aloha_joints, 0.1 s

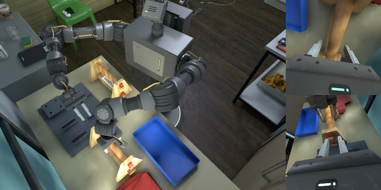R joints 103 37 -100 99 -30 20 -91, 593 -55 981, 16 81 -56, 98 -19 0, 28. L joints 118 6 -124 72 -70 35 53, 614 133 920, 0 1 -100, 98 -19 0, 70. Torso joints 595. Base. Camera 810 467 1880, -45 -34 -83, -60 80 0
[2.052, 0.109, -2.156, 1.258, -1.223, 0.612, 0.923, 0.64, 1.802, 0.651, -1.738, 1.735, -0.519, 0.349, -1.591, 0.26, 0.595, 0.000, 0.000, 0.000]

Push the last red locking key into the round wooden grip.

[2.077, 0.101, -2.160, 1.242, -1.239, 0.642, 0.906, 0.64, 1.916, 0.642, -1.779, 1.741, -0.646, 0.404, -1.558, 0.26, 0.594, 0.000, 0.000, 0.000]
